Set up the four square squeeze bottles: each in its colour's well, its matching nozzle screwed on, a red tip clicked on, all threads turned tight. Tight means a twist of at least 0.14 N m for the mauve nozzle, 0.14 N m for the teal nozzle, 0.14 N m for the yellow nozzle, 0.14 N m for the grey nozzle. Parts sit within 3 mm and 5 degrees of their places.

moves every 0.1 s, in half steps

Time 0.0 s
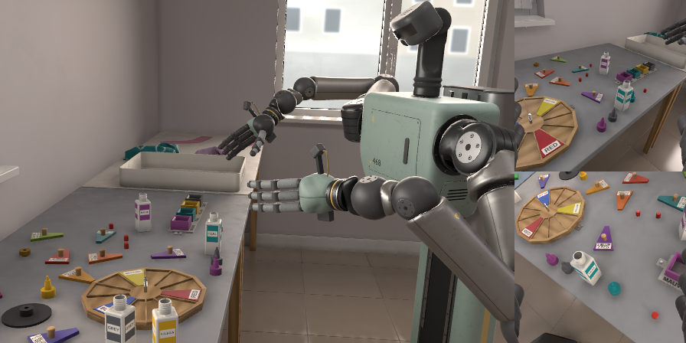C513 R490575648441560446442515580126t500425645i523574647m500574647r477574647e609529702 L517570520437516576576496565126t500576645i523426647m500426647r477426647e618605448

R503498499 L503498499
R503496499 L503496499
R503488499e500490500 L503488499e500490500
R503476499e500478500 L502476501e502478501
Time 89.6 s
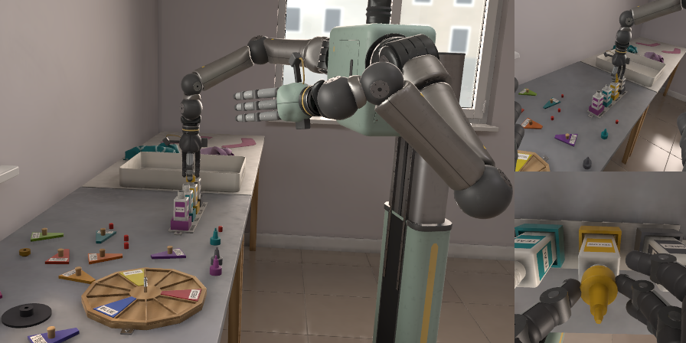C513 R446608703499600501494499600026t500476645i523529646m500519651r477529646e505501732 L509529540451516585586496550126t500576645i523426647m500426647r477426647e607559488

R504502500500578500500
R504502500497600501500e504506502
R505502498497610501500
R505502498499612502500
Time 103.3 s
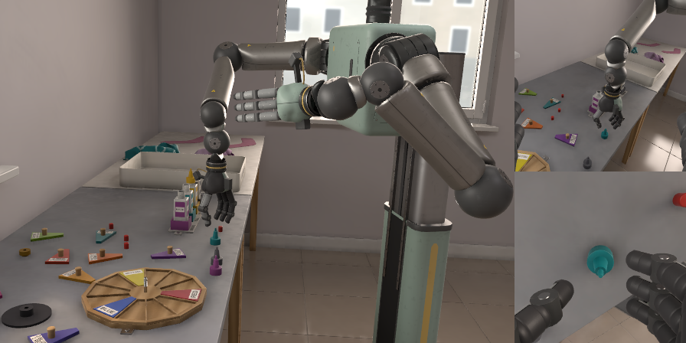C513 R473624630499600501562500579044t500468645i523530646m500530647r477529646e479508690 L509529540451516585586496550126t500576645i523426647m500426647r477426647e608559488

R503498504
hold
R501500503
hold
hold
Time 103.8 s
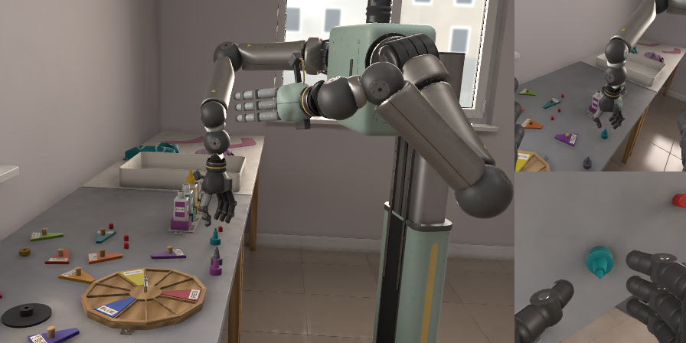C513 R473624630499600501562500579044t500468645i523530646m500530647r477529646e479508690 L509529540451516585586496550126t500576645i523426647m500426647r477426647e608559488

R502522501
R502544501
R503554504
R501554503
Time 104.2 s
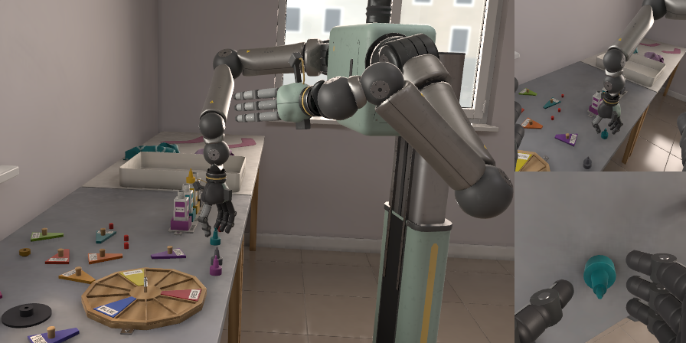C513 R473632630499600501562500578044t500468645i523530646m500530647r477529646e479513688 L509529540451516585586496551126t500576645i523426647m500426647r477426647e608559488

R502542501
R502524501
hold
hold
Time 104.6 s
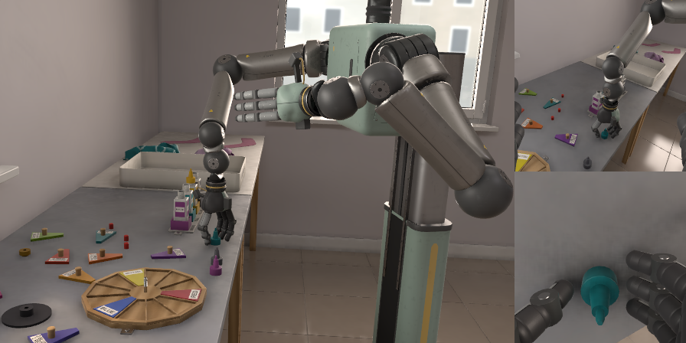C513 R473638630499600501562500579044t500468645i523530646m500530647r477529646e479518687 L509529540451516585586496550126t500576645i523426647m500426647r477426647e608559488

R502498501
hold
R502500501t500502500i500499500m500498500r500499500
Rt500505500i500495500m500495500r500495500
R502500501t500508500i500492500m500491500r500492500
Rt500511500i500489500m500493500r500490500
R504496502t500505500i500496500m500495500r500496500
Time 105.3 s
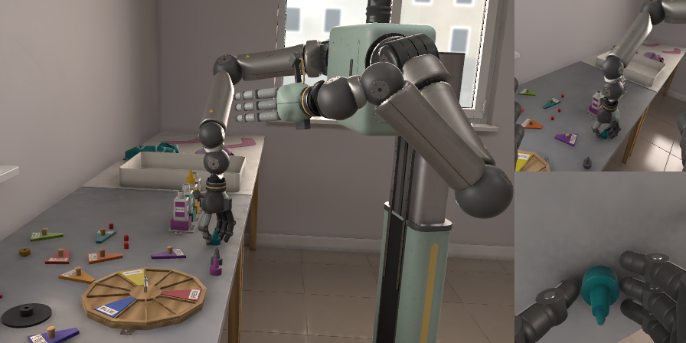C513 R473638630499600501562500579031t500475645i523523646m500523647r477523646e479518686 L509529540451516585586496550126t500576645i523426647m500426647r477426647e608559488

R504478502t500502500i500496500m500498500r500496500
R501454503500498500500t500507497i500498499m500494498r500498499
R494422511500486500500t500523490i500489496m500486495r500489496
R489400524498474499500t500536481i500482493m500478492r500482493e503422536
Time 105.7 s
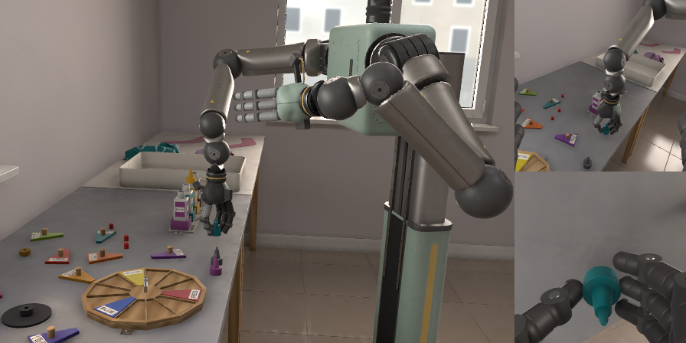C513 R473629631499600500558500581027t500479644i523518645m500523647r477518645e479511690 L509529540451516586586496550126t500576645i523426647m500426647r477426647e608559488

R477398547498464499500t500536479i500482493m500474490r500482493
R465408565500458500500t500531482i500487495m500467487r500486495e525440572
R457422579500454500500t500523488i500496499r500491497e532460579
R452434590501452498500t500515494i500501502m500468491r500498501e536464572
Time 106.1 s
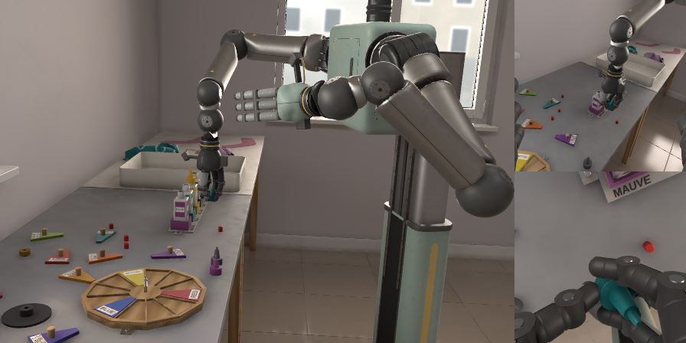C513 R466608644499600500531501595023t500492639i523501639m500533649r477502640e485497705 L509529540451516586586496550126t500576645i523426647m500426647r477426647e608558488

R447446594501450498500t500508498i500506504m500471492r500506504e537468563
R445452598500450500500t500503500i500508504m500474493r500509504
R444460599499452502500t500498502i500509504m500478495r500511504e537490554
R447472599500454500500t500497502i500509503m500480495r500511504e531500544
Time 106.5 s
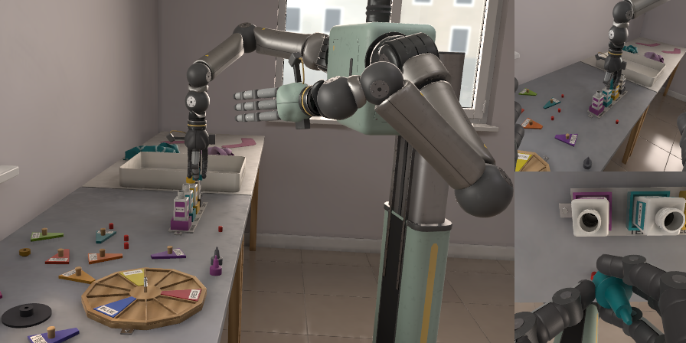C513 R454598666499600500495500600026t500487643i523508643m500530649r477506642e494492719 L509529540451516585586496550126t500576645i523426647m500426647r477426647e608558488

R452488585500464500500t500497501i500507502m500483496e520500527
R465504565500474500500t500499500i500505502m500487497
R478514540502484501500t500500499i500504501m500490497
R488520523502490501500i500503501m500492498r500501500
